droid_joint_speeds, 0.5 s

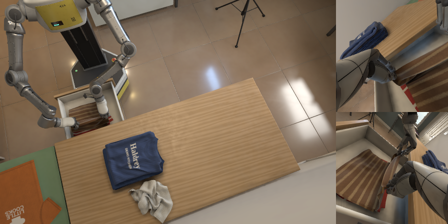R joints 43 33 -40 72 82 -67 -61, 686 -180 787, 5 0 -100, 7 100 0, 0, tips 17 40 135, 25 53 135, 7 55 137, -12 51 131. L joints 49 26 -75 86 14 -67 83, 683 40 787, 4 0 -100, -100 -1 -4, 0, tips 18 -47 134, 26 -59 137, 5 -53 136, -11 -51 132. Torso joints 774. Base. Camera 1356 283 2459, -31 11 -94, 32 95 0

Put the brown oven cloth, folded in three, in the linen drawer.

[-0.18, 0.08, 0.00, 0.30, -0.13, 0.12, 0.09, 1.00, 0.000, 0.000, 0.000, 0.000, 0.000, 0.000, 0.000, 0.000, 0.000, 0.000, 0.000, 0.000, -0.14, 0.02, -0.03, 0.13, -0.28, -0.05, 0.13, 1.00, 0.000, 0.000, 0.000, 0.000, 0.000, 0.000, 0.000, 0.000, 0.000, 0.000, 0.000, 0.000, 0.000, 0.000, 0.000, 0.000]
